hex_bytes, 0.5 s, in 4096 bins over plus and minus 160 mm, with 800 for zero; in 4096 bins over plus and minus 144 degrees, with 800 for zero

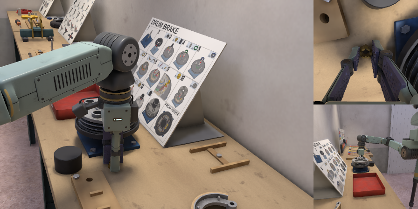R -69 390 595, 0 100 0, -25 0 97, 21. Base. Camera 410, 3 39 92, 100 -7 0

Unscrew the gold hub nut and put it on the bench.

8027FF804800800800BA9800800800
